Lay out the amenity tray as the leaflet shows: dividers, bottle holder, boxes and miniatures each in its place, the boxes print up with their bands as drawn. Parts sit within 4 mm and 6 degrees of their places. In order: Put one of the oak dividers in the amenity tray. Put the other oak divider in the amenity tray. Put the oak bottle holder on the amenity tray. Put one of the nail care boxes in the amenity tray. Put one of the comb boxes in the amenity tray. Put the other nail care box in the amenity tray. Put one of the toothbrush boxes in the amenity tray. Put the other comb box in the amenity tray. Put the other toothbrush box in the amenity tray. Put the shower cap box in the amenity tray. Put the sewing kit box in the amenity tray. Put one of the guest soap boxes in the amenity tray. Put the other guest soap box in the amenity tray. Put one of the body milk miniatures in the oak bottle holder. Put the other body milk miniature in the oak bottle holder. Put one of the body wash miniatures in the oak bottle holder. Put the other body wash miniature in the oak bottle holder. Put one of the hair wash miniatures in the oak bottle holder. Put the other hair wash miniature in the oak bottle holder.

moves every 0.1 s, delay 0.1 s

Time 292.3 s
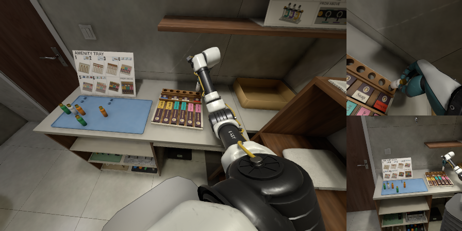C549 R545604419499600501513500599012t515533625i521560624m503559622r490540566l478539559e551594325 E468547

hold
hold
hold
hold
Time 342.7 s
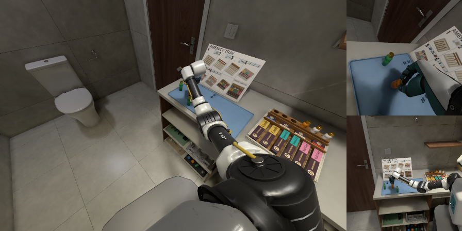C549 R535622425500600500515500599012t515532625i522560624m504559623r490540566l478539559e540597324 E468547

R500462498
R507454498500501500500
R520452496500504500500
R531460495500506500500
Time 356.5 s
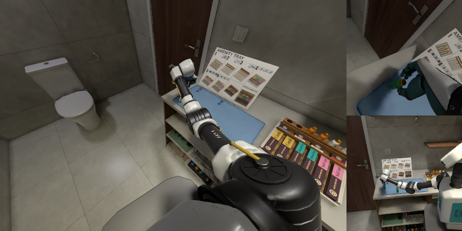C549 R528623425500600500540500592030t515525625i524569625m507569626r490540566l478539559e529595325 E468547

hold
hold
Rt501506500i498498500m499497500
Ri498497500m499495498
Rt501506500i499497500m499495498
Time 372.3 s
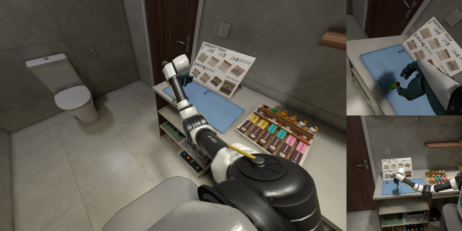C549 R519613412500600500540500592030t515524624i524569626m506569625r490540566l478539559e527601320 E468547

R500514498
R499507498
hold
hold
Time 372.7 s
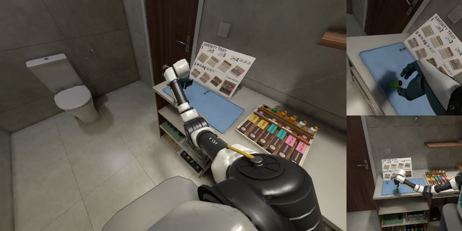C549 R519617412500600500540500592030t515524624i524569626m506569625r490540566l478539559e527603319 E468547

hold
R500499499
R499500499
R499507499
R499514498
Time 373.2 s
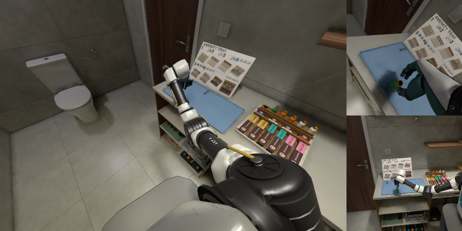C549 R519618412500600500539500592030t515524624i524569626m506569625r490540566l478539559e527603319 E468547

R500514498
R500507499
R500501499
hold
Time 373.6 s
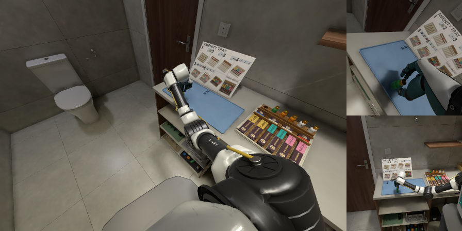C549 R519623412500600500540500592030t515524624i524569626m506569625r490540566l478539559e528605317 E468547

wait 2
Rt500505500i498498500m499497500
Ri498495499m499495498
Rt500505500m499495498
Rt501506500i500495499m499495498
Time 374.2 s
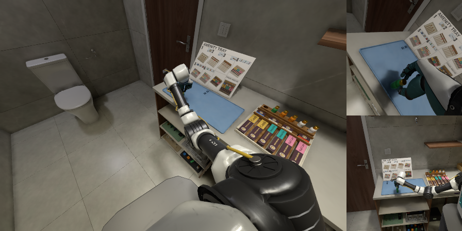C549 R519623412500600500540500592023t515528624i522566625m505566624r490540566l478539559e528605317 E468547

Rt501505500i500496499m499496499
Ri500496499
Ri500496499m499496499
Rt500504499
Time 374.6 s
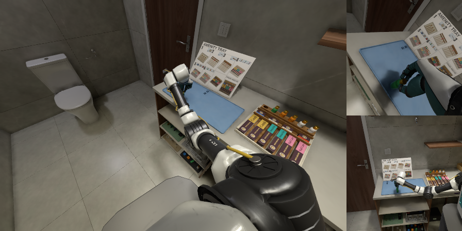C549 R519623412500600500540500592014t516532625i522562624m504561623r490540566l478539559e528605317 E468547

Rt500506499i499497500m500496499
Rt500507498
Rt500508498
hold
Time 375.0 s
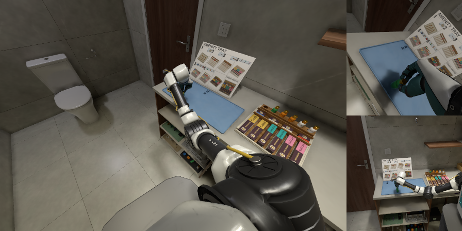C549 R519623412500600500540500592012t516533625i521561625m504560623r490540566l478539559e528605317 E468547

Rt499508498m500497499
R499495498
R499489498
R500477499
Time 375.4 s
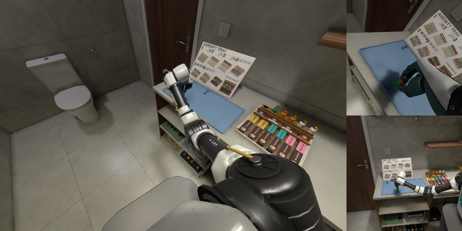C549 R519622412500600500540500592012t515534625i521561625m504560623r490540566l478539559e528605317 E468547

R500464499
R504454501
R512451504500499500500
R526459509500498500500
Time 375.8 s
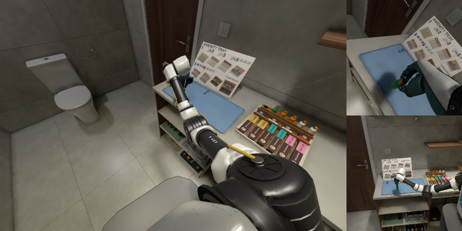C549 R520608413500600500539500592012t515534625i521561625m504560623r490540566l478539559e527598323 E468547

R540471515500496500500
R542484516500496500500
R534492513501497500500
R519496507501498500500
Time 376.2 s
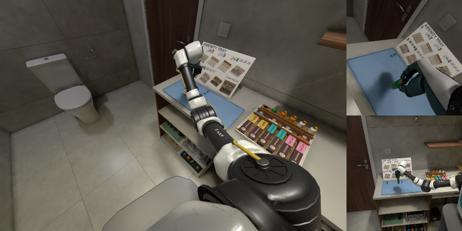C549 R534599419500600499535501594012t515534625i521561625m504560623r490540566l478539559e537591328 E468547

R507497502
R501498499
hold
hold
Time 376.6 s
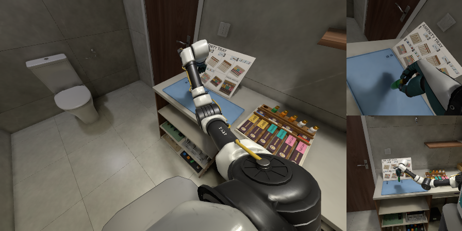C549 R538599420500600500534500594012t515534625i521561625m504560623r490540566l478539559e539590328 E468547

hold
hold
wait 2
B500499497
R500498498 B500496487
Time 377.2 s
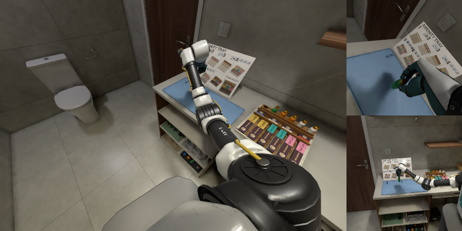C549 R538599420500600500534500594012t515534625i521561625m504560623r490540566l478539559e539590328 E468547

B500493472
B500489458
B500485447
B500483439
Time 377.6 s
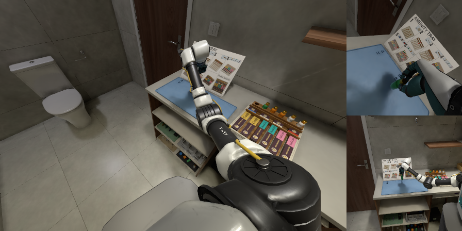C549 R539599420500600500534500594012t515534625i521561625m504560623r490540566l478539559e543591328 E468547

B500481431
B500481429
B500481429
B500481431
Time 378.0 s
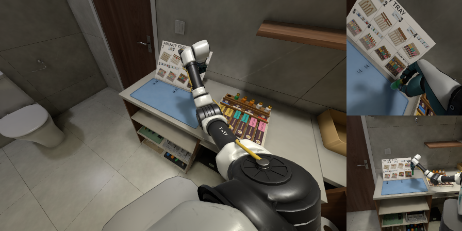C549 R538599420500600500534500594012t515534625i521561625m504560623r490540566l478539559e543591327 E468547

B500483437
B500485446
B500489457
B500492471
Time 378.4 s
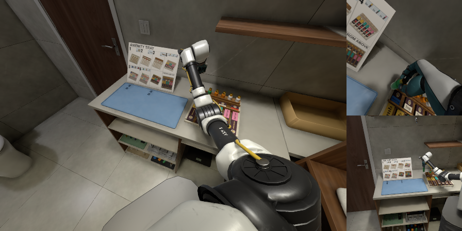C549 R538599420500600500534500594012t515534625i521561625m504560623r490540566l478539559e540591327 E468547

B500496484
hold
hold
hold
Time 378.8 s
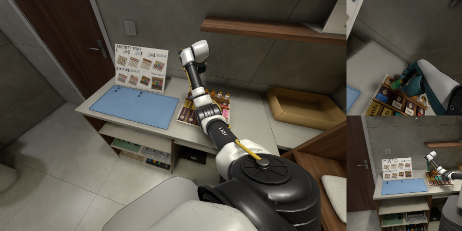C549 R538599420500600500534500594012t515534625i521561625m504560623r490540566l478539559e538591328 E468547

hold
hold
hold
hold
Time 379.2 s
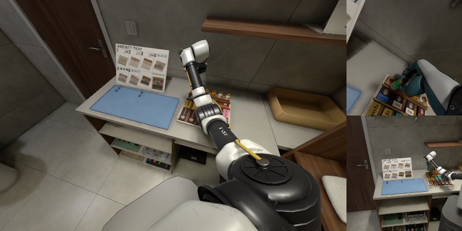C549 R538599420500600500534500594012t515534625i521561625m504560623r490540566l478539559e539591328 E468547

hold
R504507505499500504500
R509516513498500507500
R513513518497500510500
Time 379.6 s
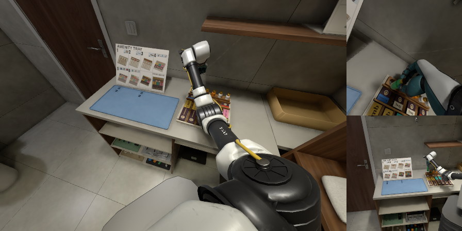C549 R540602423495600498534503594012t515534625i521561625m504560623r490540566l478539559e541589329 E468547

R512506518498500510500
R507508511499500507500
R502515503
R499514498
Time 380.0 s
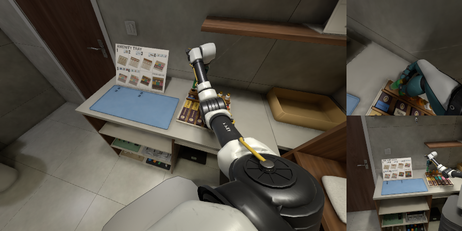C549 R542607428485599496533509594012t515534625i521561625m504560623r490540566l478539559e542585330 E468547

R500507498
hold
hold
hold
R500500498501501500500
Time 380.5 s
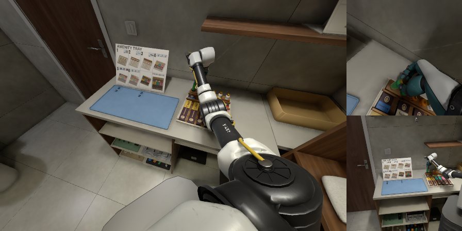C549 R543610428486599496533509594012t515534625i521561625m504560623r490540566l478539559e542586330 E468547

R501503498
R502503498
R502502499
R501501499
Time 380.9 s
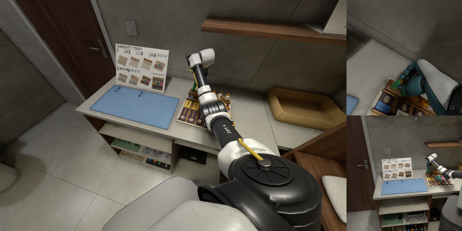C549 R543611428486599497534508594012t515534625i521561625m504560623r490540566l478539559e543587329 E468547

R500501499
R500500498500500499500
R499500498501500498500
R497501497502500497500
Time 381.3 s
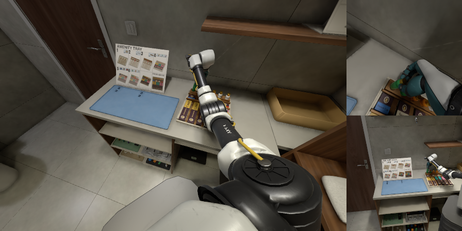C549 R543613428487599497534507594012t515534625i521561625m504560623r490540566l478539559e543587329 E468547

R496501496502500496500
R496501496502500496500
hold
hold
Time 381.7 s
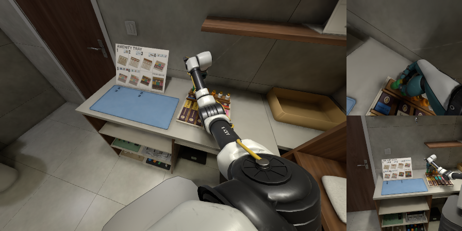C549 R542614428491600500534503594012t515534625i521561625m504560623r490540566l478539559e542590328 E468547

hold
R497503497501500497500
R495509496502500495500
R494514496502500495500
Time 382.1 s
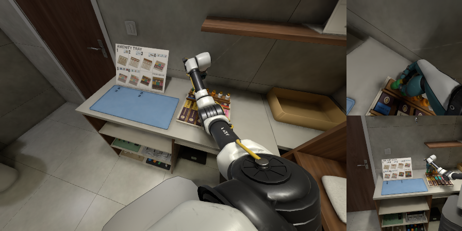C549 R542616427495600501534501594012t515534625i521561625m504560623r490540566l478539559e541592327 E468547

R496513497502500496500
R499510498
R499507498
R500502499
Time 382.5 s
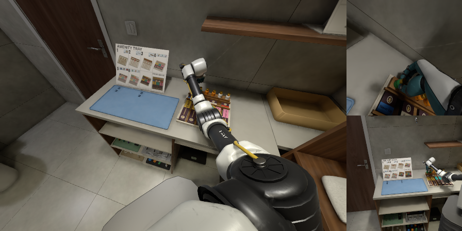C549 R541621427498600502534499594012t515534625i521561625m504560623r490540566l478539559e540595325 E468547

R499501498
hold
hold
Rt499500500i500499500m500498500
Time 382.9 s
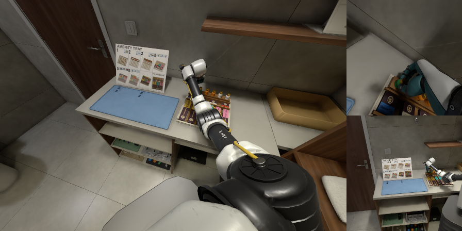C549 R541621427498600502534498594012t515534625i521561625m504560623r490540566l478539559e540595325 E468547

Rt500499500i500499500m500500501
Rt500498500i500502500m500502500
Rt500497500i500505500m500505500
Rt500492499i500508500m500508500
Ri501506500m501507501
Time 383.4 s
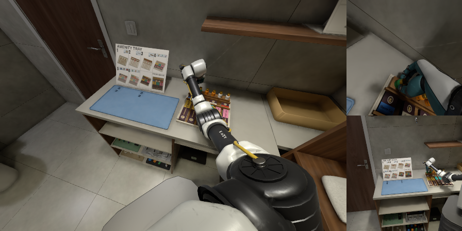C549 R541622427498600502534499594018t515531625i521564625m504563623r490540566l478539559e540595325 E468547

Rt500496499i502502500m502503501
Rt500499500
R500494498m502500501
R500488499
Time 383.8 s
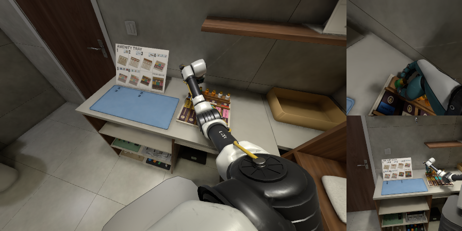C549 R541622427498600502534499594028t515525624i523568625m505568624r490540566l478539559e540595325 E468547

R500477499
R500463499
R496454495
R489452490
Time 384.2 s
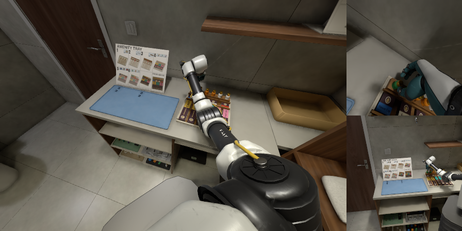C549 R541612427498600502534498594028t515525624i523568625m506568625r490540566l478539559e539591327 E468547

R477460482
R463472474499500499500
R453485468
R450494466498500499500
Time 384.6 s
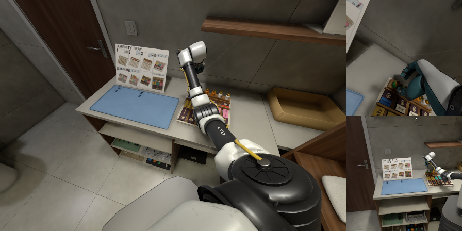C549 R530598420499600502534499594028t515525624i523568625m506568625r490540566l478539559e532592327 E468547

R458498470498500499500
R472499479
R485499488
R493499493
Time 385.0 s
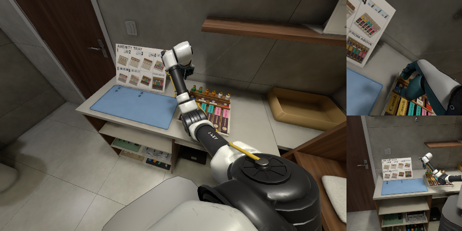C549 R516598410500600501535499594028t515525624i523568625m506568625r490540566l478539559e523596323 E468547

R497498496
R498498498
hold
hold
